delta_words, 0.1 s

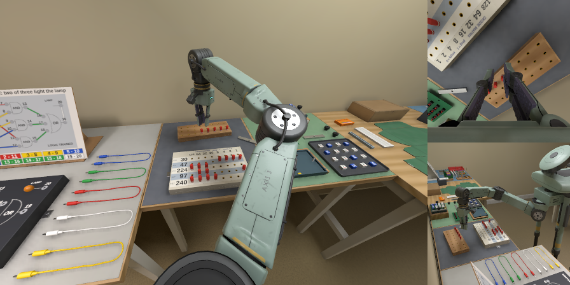R -45 343 563, 0 100 -1, -83 1 56, 19. Base. Head -8 40. Camera 462, 0 64 77, 100 0 0

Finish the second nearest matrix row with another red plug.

R left 14 down 11 away 31 tipaway 1 ccw 1
